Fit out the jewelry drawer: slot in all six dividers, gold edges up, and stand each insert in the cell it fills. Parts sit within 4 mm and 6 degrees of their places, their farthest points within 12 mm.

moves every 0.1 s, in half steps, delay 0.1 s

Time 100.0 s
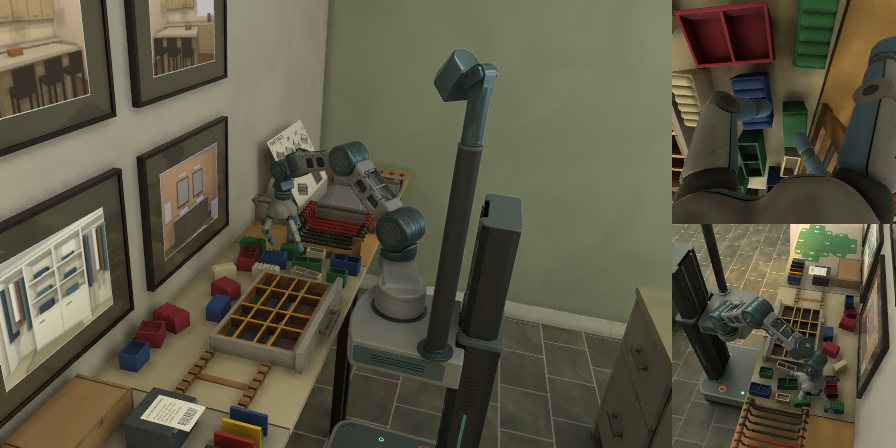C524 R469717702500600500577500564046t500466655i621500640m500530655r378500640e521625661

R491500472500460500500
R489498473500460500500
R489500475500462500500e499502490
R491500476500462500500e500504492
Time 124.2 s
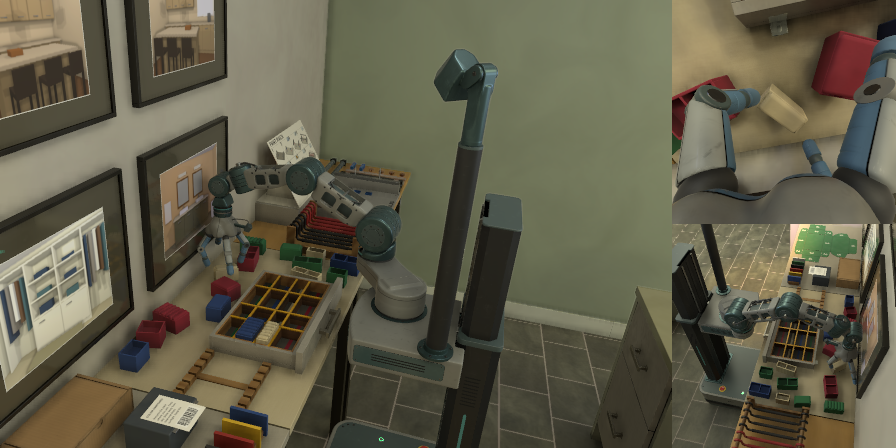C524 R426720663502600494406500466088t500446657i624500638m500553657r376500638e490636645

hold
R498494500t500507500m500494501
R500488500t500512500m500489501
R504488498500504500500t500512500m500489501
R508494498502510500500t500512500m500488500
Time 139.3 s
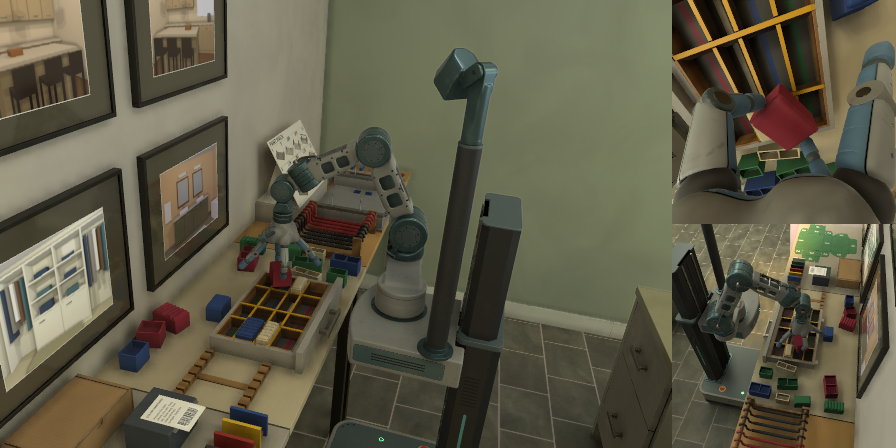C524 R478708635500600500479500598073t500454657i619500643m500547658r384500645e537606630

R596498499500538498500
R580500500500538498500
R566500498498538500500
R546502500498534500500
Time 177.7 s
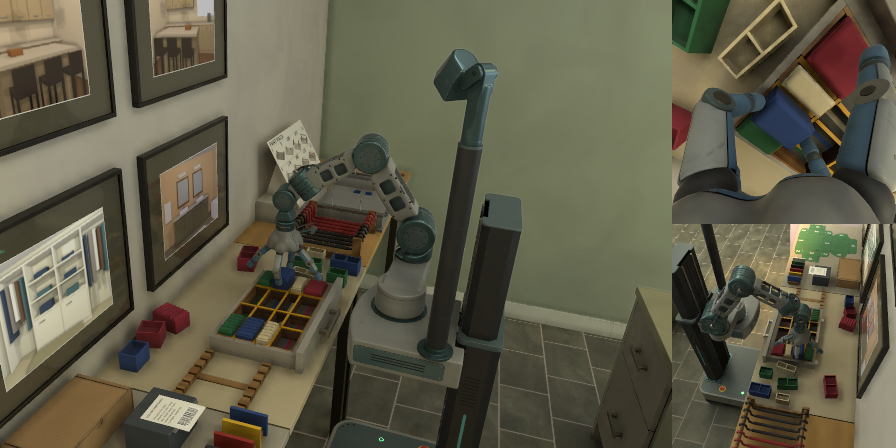C524 R477718642501600502474502403073t500454657i615500645m500546658r385500645e535611632

R500514500
hold
hold
R500502500
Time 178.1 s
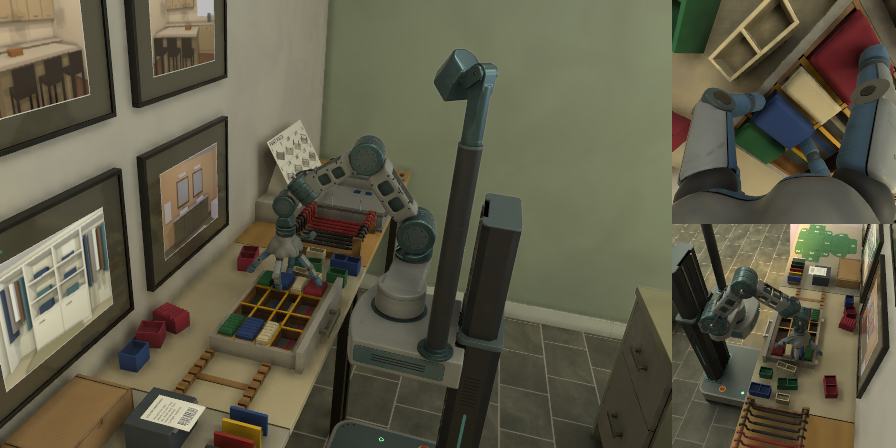C524 R477721642501600502474502403073t500454657i616500645m500546658r385500645e534612632

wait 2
R500500500t500501500m500498500
R500498500t500499500m500499500
Rt500498500m500502500
R500498500t500496500m500504500
R500496500
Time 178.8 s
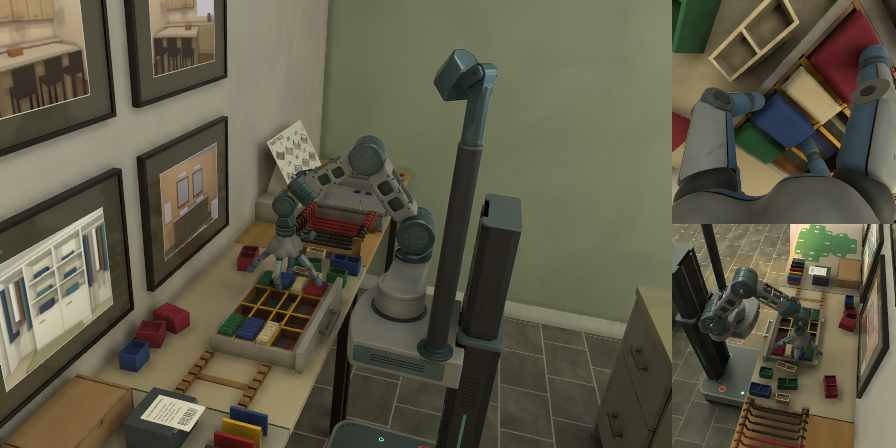C524 R477721642501600502474502403075t500453657i616500645m500547658r385500645e533612632

R500490500
R500480500i502500499r498500499
R500472500i505500496r495500496
R500474500i506500495r494500495
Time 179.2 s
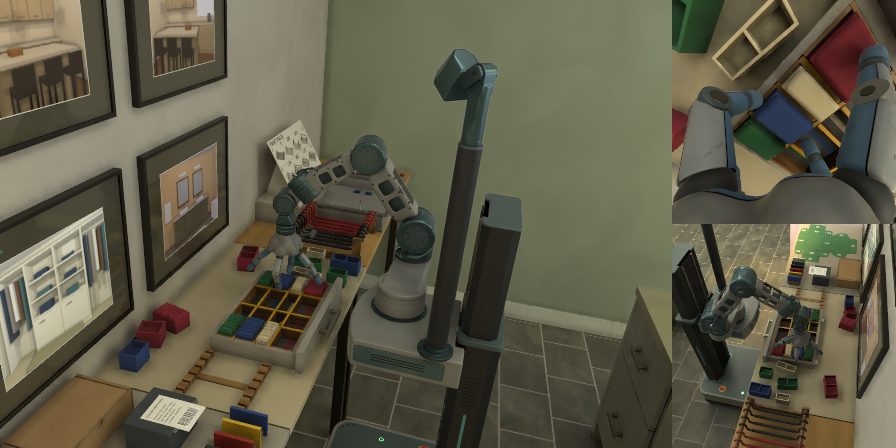C524 R477719642501600502474502403081t500450657i616500645m500550658r384500645e535612632

R500482500i505500495r494500495
Ri504500496r496500496
hold
Rr498500498
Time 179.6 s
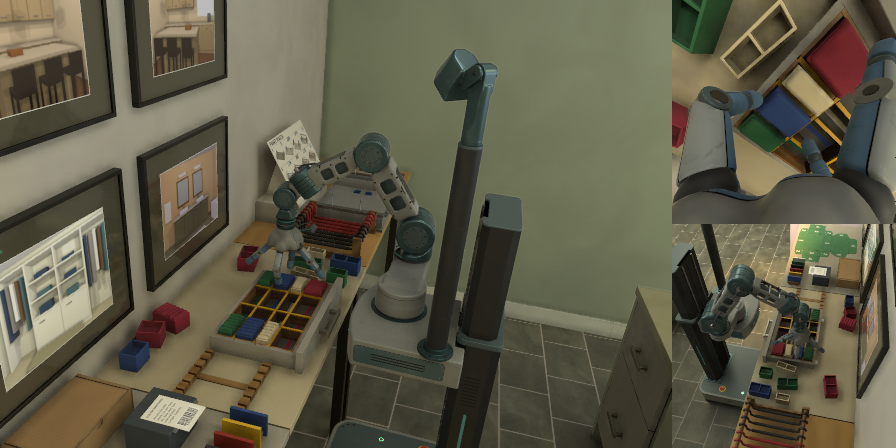C524 R477715642500600502474502403082t500450657i622500640m500550658r378500640e536610632

Ri501500499
hold
R500498502t500512500m500488500
R502498504
R507500516t500512500m500487500
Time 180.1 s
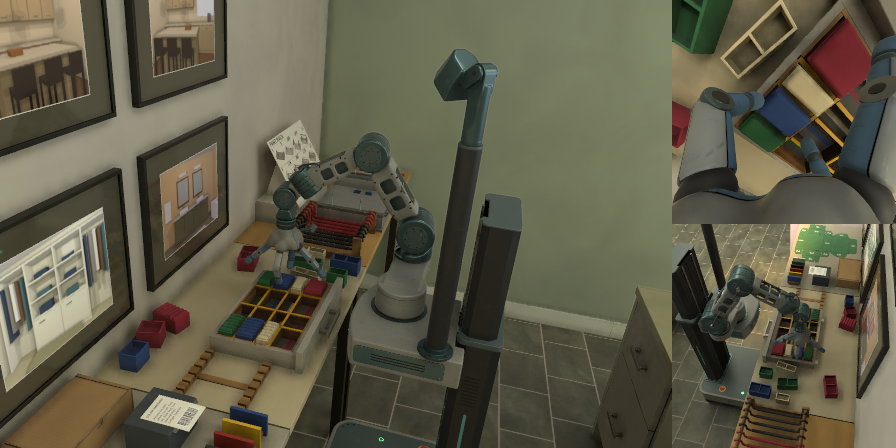C524 R477715642501600502474502403071t500456658i624500638m500546658r376500638e536610632

R514500533500500498500t500504500m500495500
R521500557t500506498i498500502m500490497r501500501
R530500579502500498500t500505500i501500500m500495500r500500499
R537500594502500496500m500495500r500500499
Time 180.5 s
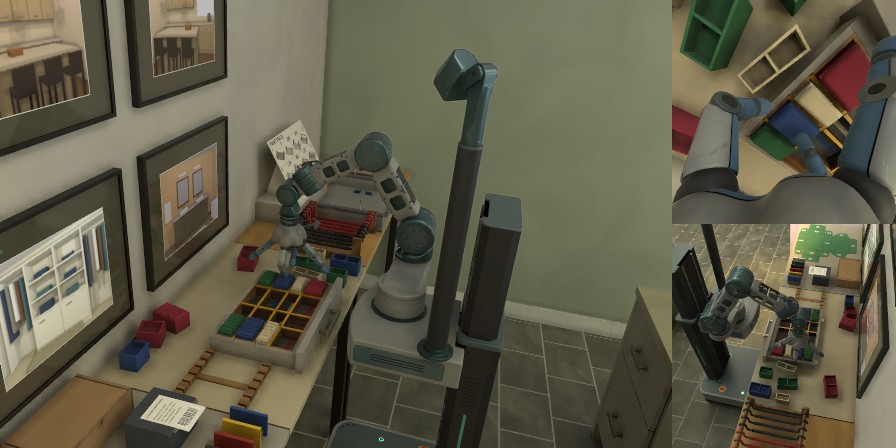C524 R481715651501600502475502403051t500465657i623500639m500535657r376500638e538610634

R539500602502500496500t500499500i501500499m500500501r499500499
R540500606502502496500t500508497i497500503m500487495r502500502e516516537
R542500606502502496500t500501500i499500500m500498500r499500500
R544500606502502496500t500506499i497500503m500491497r503500503
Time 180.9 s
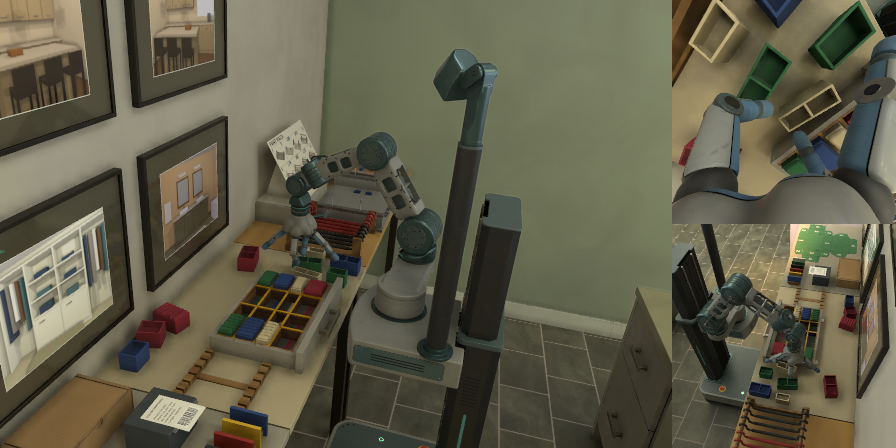C524 R489715672504600502474503403038t500470656i623500639m500528656r377500639e540612642

R540500604502500496500t500497502i501500499m500506502r499500499
R537502596504500496500
R533504584i502500498m500506502
R525510565502500498500
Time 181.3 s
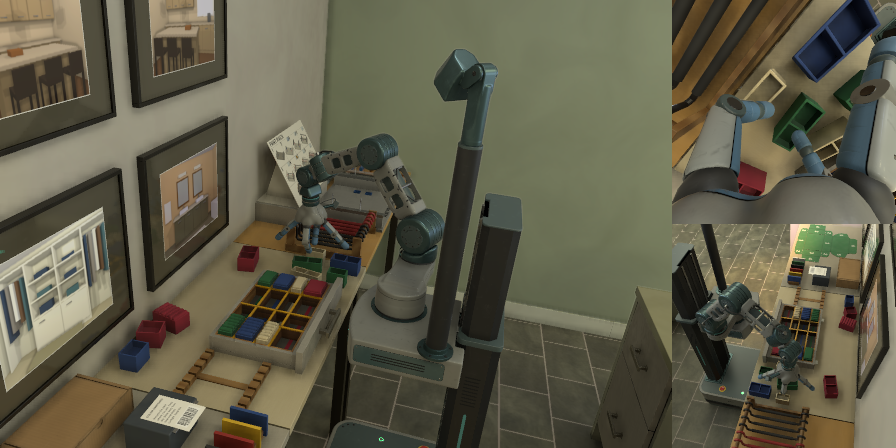C524 R497715693507600503474505404042t500469657i623500639m500530657r376500638e542615651

R516516545
R509518526
R503514510
R500508502
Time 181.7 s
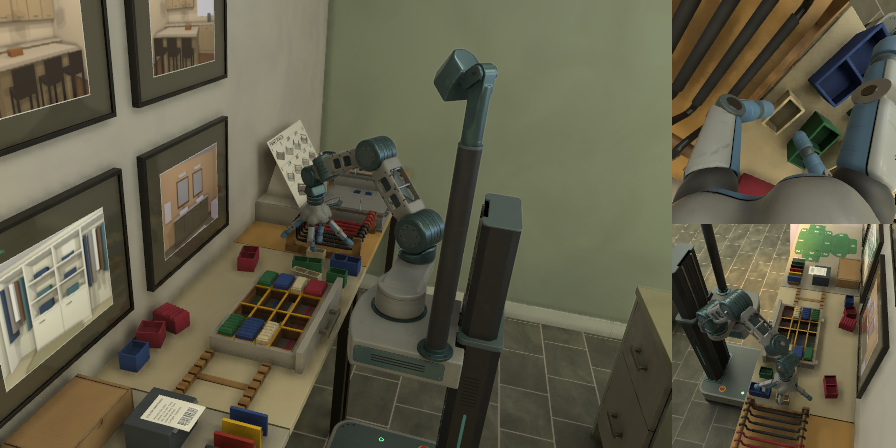C524 R501719702508600503474505404044t500468657i624500638m500531657r376500638e541618656

hold
hold
hold
R500504500
R500510500
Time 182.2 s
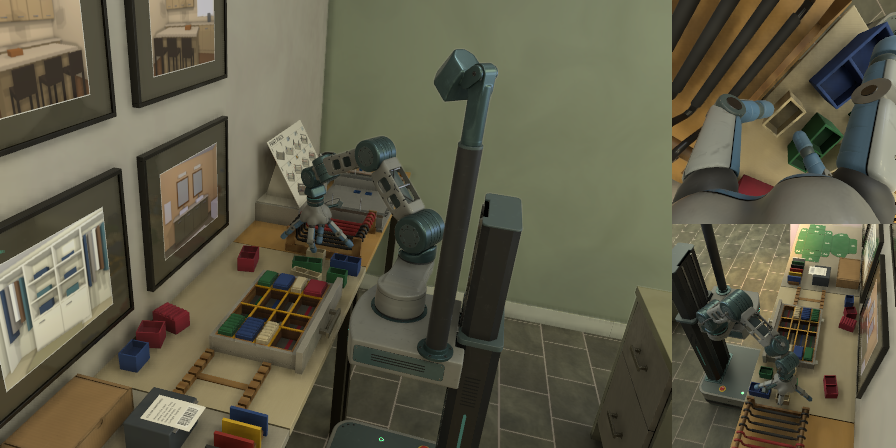C524 R501719702508600504474506404044t500468657i624500638m500531657r376500638e541618656

R500520500
R500526498
R500524498
R500514500
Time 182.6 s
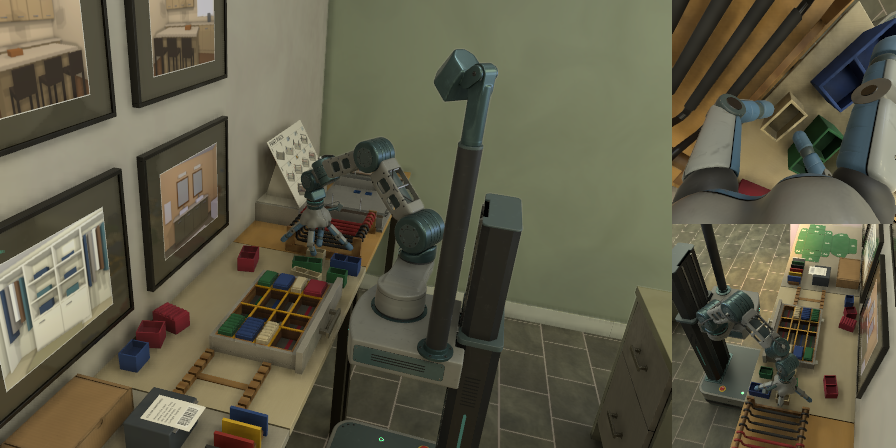C524 R501723702508600504474506404044t500468657i624500638m500531657r376500638e540620657

R500506500
hold
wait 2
R500500500t500505500m500496500
hold
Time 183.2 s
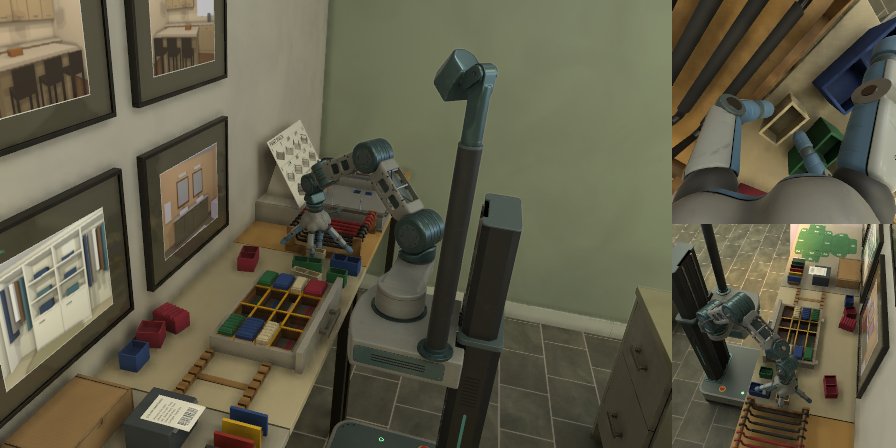C524 R501725702508600504474506404044t500468657i624500638m500531657r376500638e539621658

Rt500505500m500496500
Rt500505500m500496500
Rt500505500m500496500
Rt500505500m500496500
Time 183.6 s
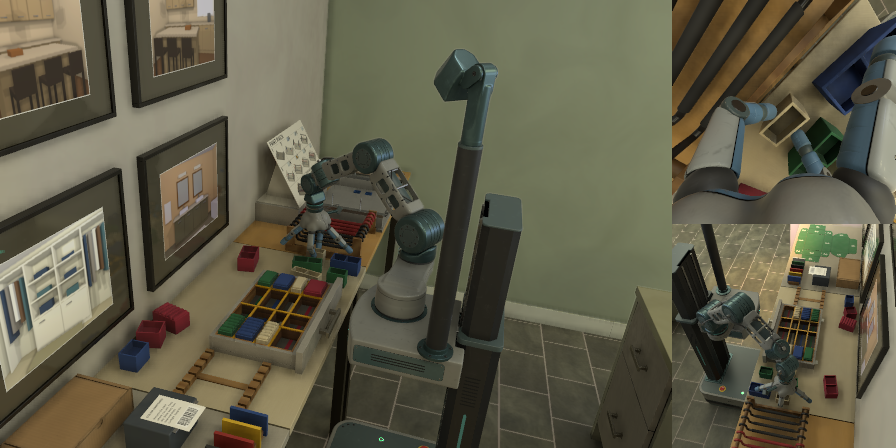C524 R501725702508600504474506404034t500474658i624500638m500527657r376500638e539621658

Rt500501499m500498499
Rt500502498i498500502m500496498r504500503
Ri497500503r505500504
Rt500504499i496500503m500495498r505500504
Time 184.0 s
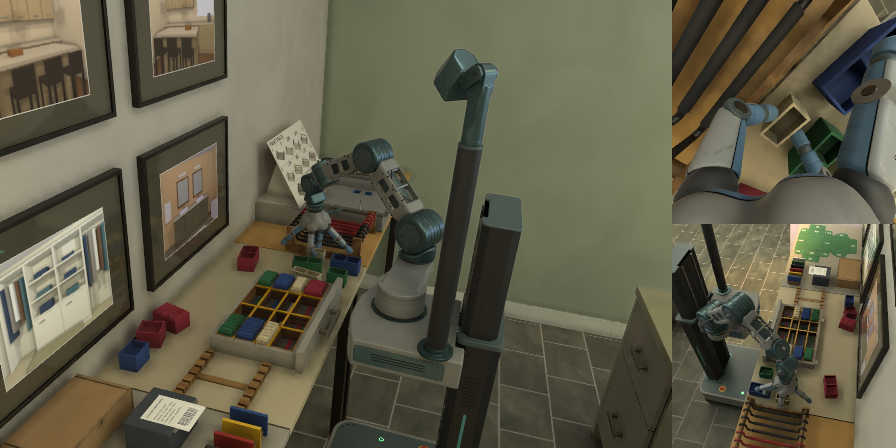C524 R501725702508600504474506404031t500476657i623500639m500526657r378500639e539621658

Ri497500503
hold
Rt500503499i495500504m500496499r502500502
R500498500i498500502r502500502
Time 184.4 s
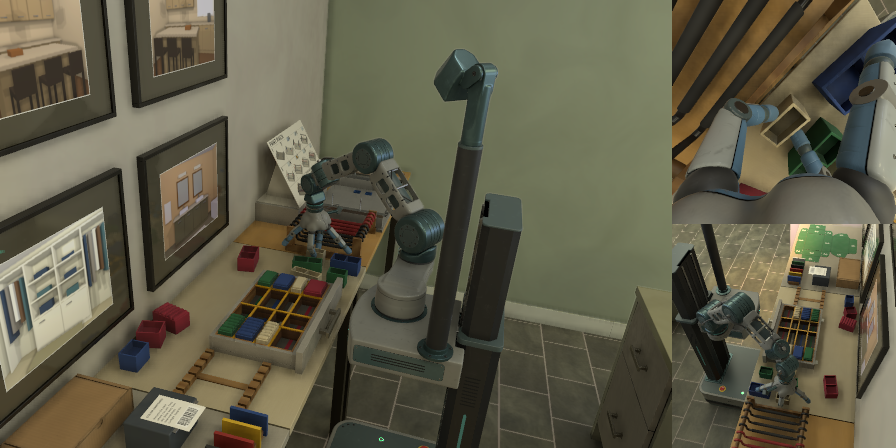C524 R501725702508600504474506404030t500477658i620500642m500526657r381500642e539621658

R500492498500502498500
R500482496500506498500i499500501r503500503
R495456486500514500500i500500499e513486483
R493434472500522500500
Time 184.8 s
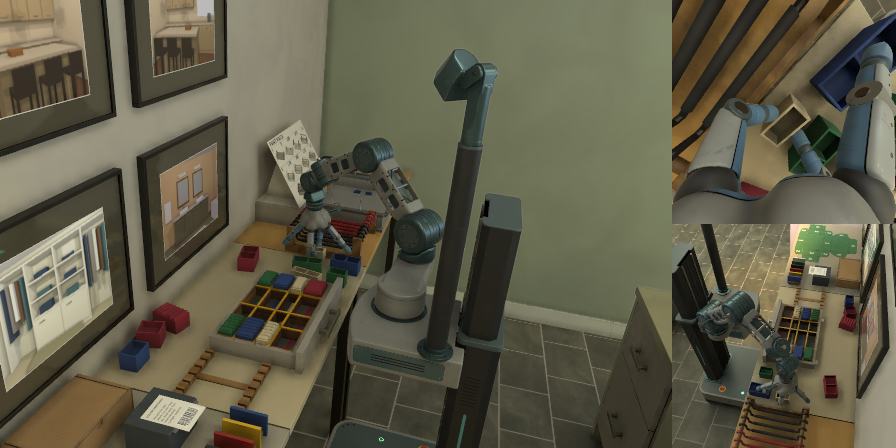C524 R501722701509600504471506404030t500477657i617500644m500526658r384500645e539620657

R489422449500530500500i501500499m500495498r499500499
R484428429500536500500i497500502r497500497
R481452409500540500500
R478476397498540500500r501500500
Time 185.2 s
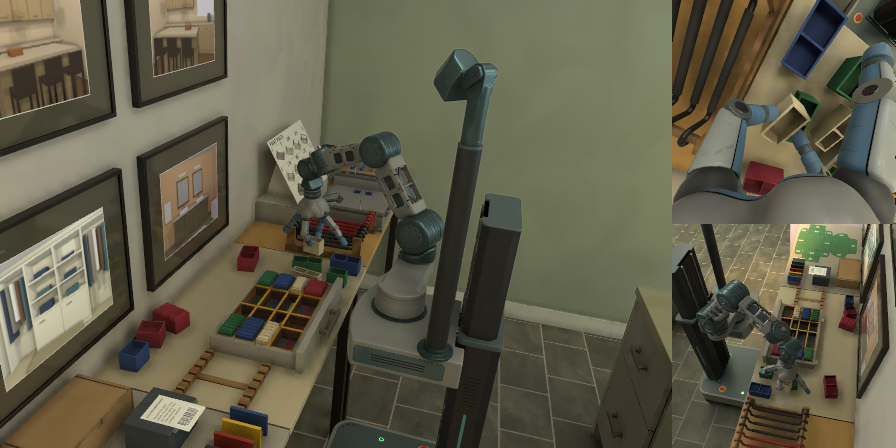C524 R498707690509600502450506414030t500477657i616500644m500526658r383500644e543613649

R476492391498538498500i499500501r503500502
R476498389498538498500
R476500387498540500500e506492464
R476500387498540500500
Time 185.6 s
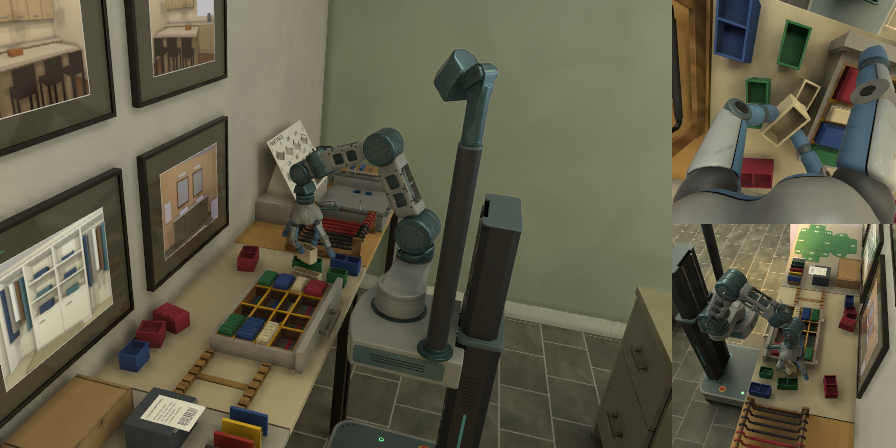C524 R493706667509600500428507431030t500477657i615500646m500526658r385500645e545608640

R478500387498540500500
R474500387498538500500
R474500389498538500500
R476500389498540500500
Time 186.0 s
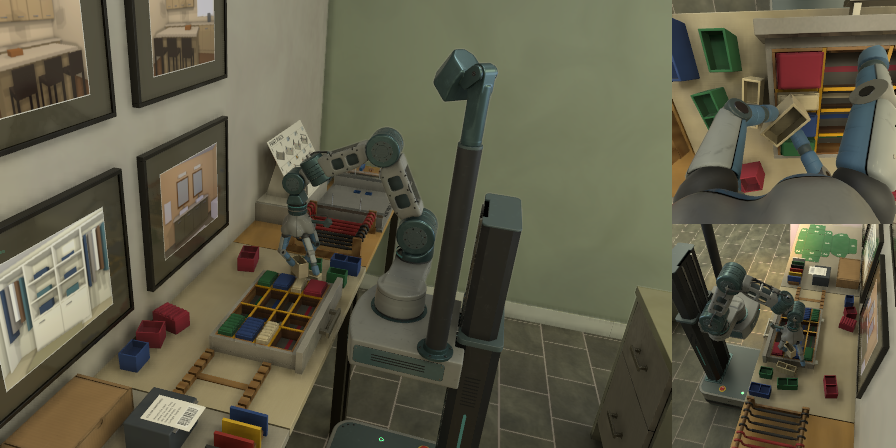C524 R488706643509600497411506455030t500477657i615500646m500526658r385500645e545606633

R476500387498540500500
R476500387498538500500
R476500389498538500500e482506471
R476500391498540500500e480508471
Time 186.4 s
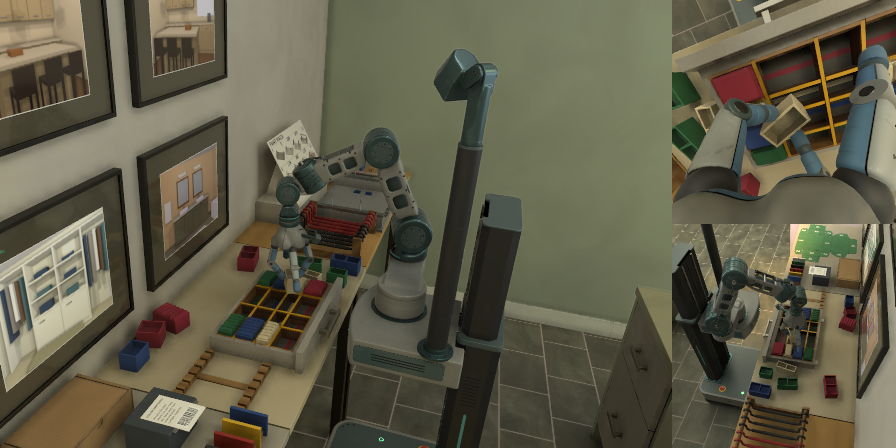C524 R483706620507600495402506481030t500477657i615500646m500526658r385500646e542605627

R478500397498540500500e478510471
R479502407498540500500e479506475
R484506427498538502500
R489512447498532502500
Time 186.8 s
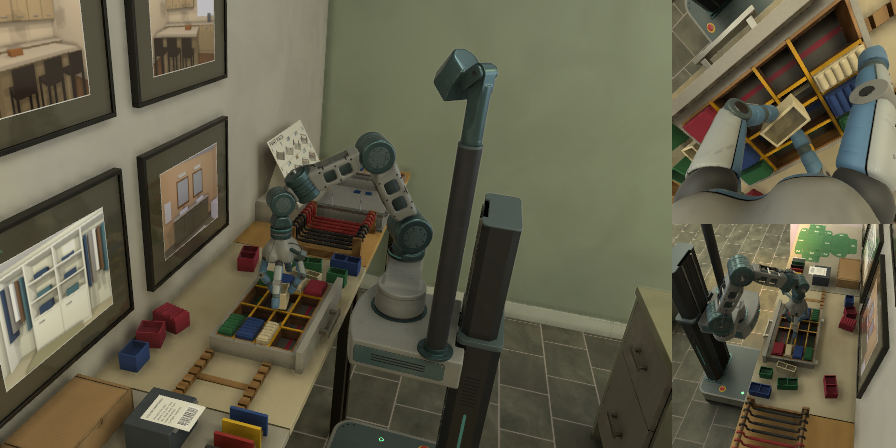C524 R479706599506600493401506510030t500477657i615500646m500526658r385500646e537607621

R492520470500522500500
R495524486500514500500
R498520496
R500510500
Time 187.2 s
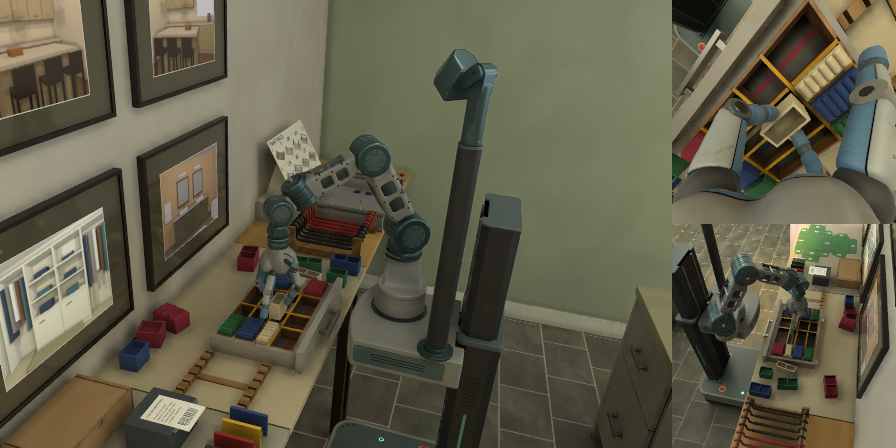C524 R478710593504600492403506525030t500477657i615500646m500526658r385500646e534608618

R500504500
hold
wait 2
R502502500500500498500
R502504500500500496500
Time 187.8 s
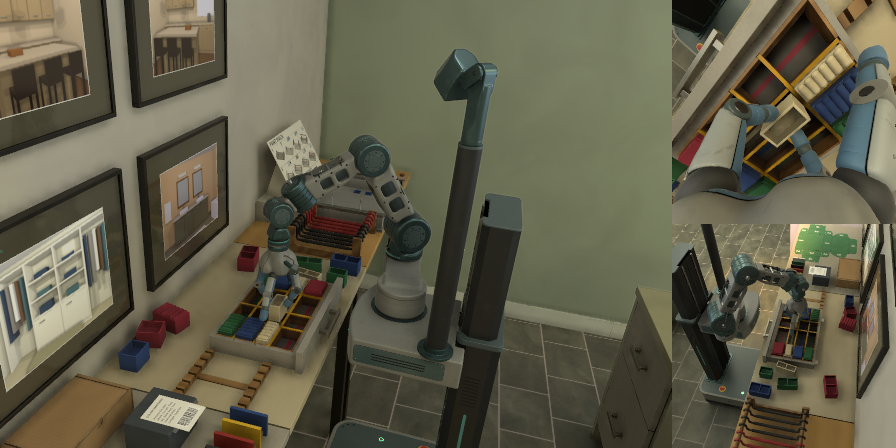C524 R478711593504600492403506525030t500477657i615500646m500526657r385500646e533608618

R502512500
R500520500
R500528500
R500534500
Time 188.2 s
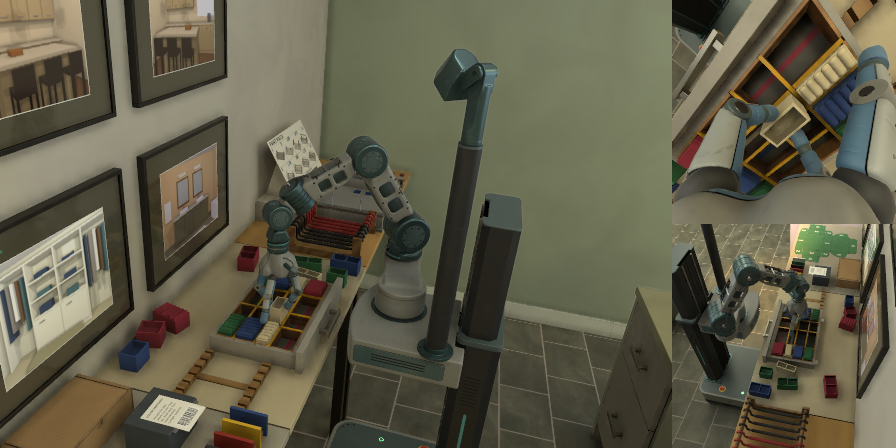C524 R478713593506600492403508525030t500477657i615500646m500526657r385500646e532609617

R500534500
R500528500
R500520500
R500510500
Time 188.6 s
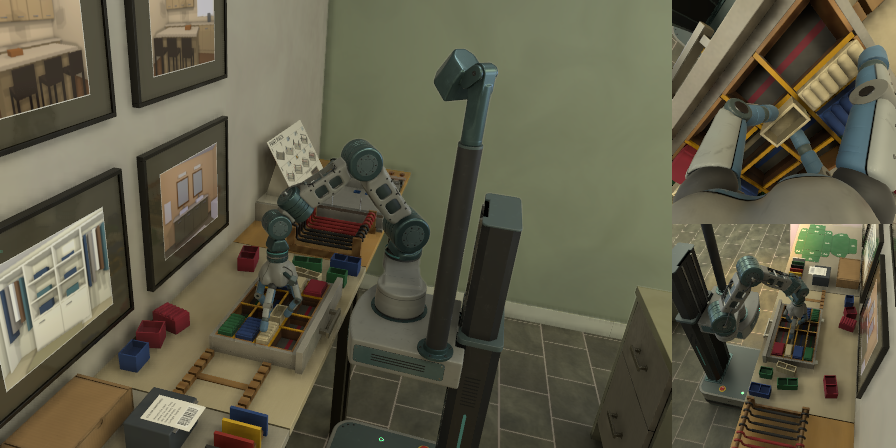C524 R478720593506600492404508525030t500477657i615500646m500526657r385500646e528611617

R500504500
hold
hold
Rt500502500m500496499
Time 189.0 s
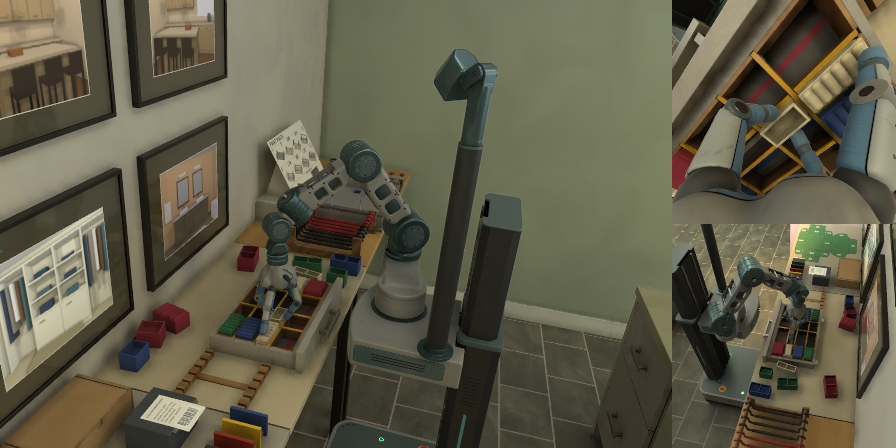C524 R478722593506600492404508525030t500477657i615500646m500526657r385500646e528612616

R500498500t500501500m500499500
Rt500499500m500501500
R500498500t500497500m500503500
R500494500t500496500m500504500
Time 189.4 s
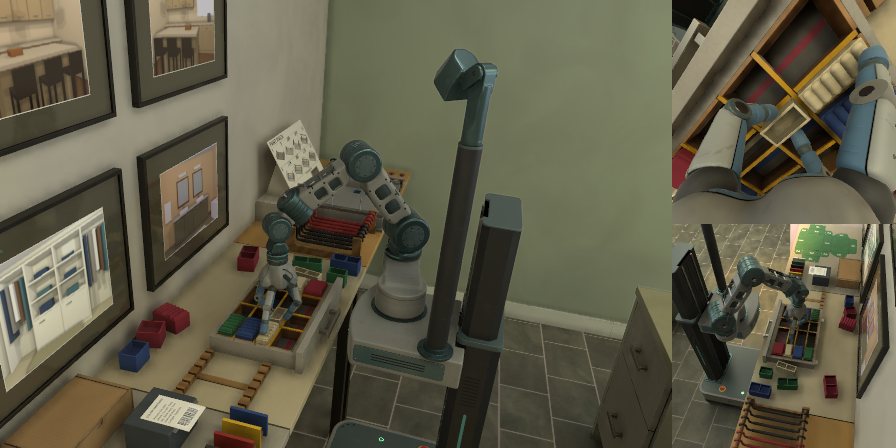C524 R478722593506600492403508525032t500476658i615500646m500527658r385500646e528612616

R500488500
R500480500t500497500i501500500m500501500r499500500
R500472500i505500496r495500496
R500474500i507500495r493500495
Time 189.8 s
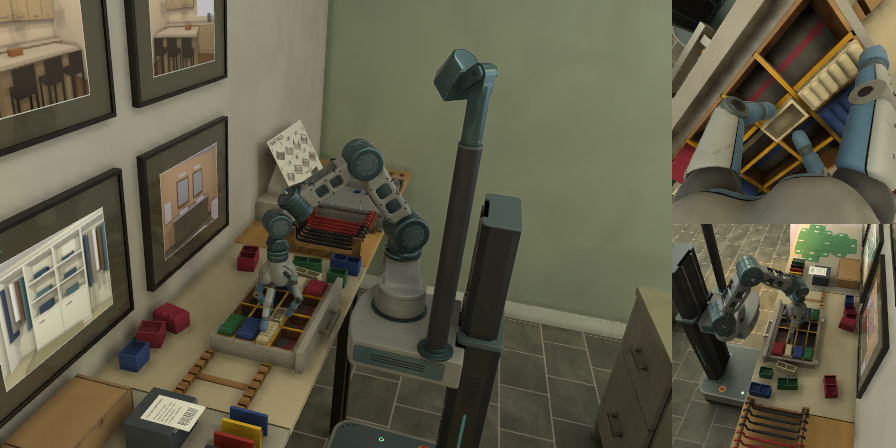C524 R478718593506600492403507525040t500472658i615500645m500530658r385500645e529611617

R502482500i506500494r493500494
Ri505500496
Ri503500497r497500497
Ri502500498
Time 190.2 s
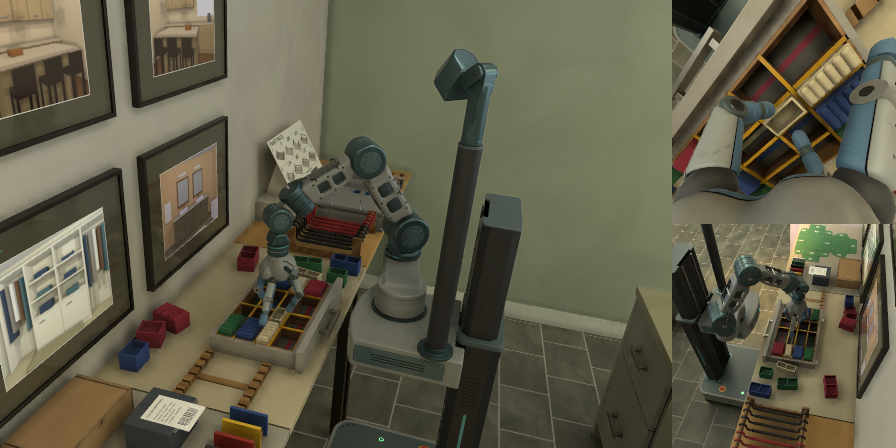C524 R478715593506600492403507525040t500471658i623500639m500530658r377500639e531609617

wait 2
Rt500490499i504500496m500505499r504500503
Rr510500509
Rt500489499m500506499r510500509
Rt500491500i503500496m500507500r511500508
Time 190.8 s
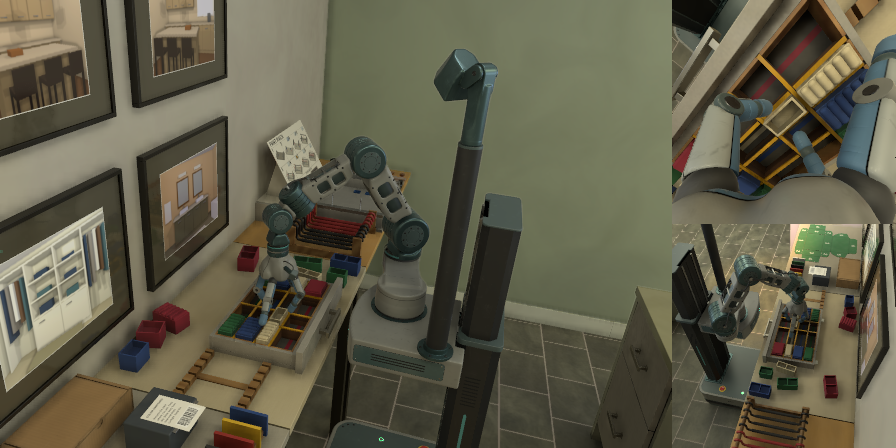C524 R478715593506600492403508525050t500464657i626500636m500533657r380500641e531610617

Ri503500497m500508500r511500508
Rm500509500r511500507
Rr512500507
Rm500504500r512500506
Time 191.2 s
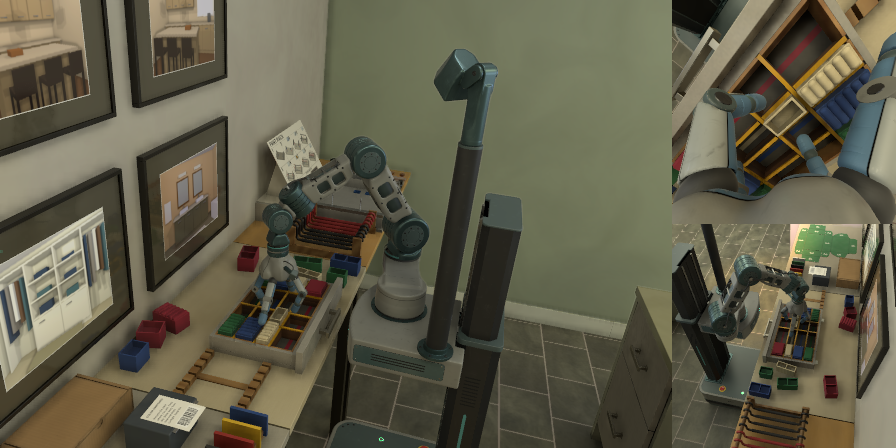C524 R478715593506600492403508525067t500455657i629500633m500541657r393500651e531610617

Rr512500506
Rr512500505
Rr512500505
Rr513500505
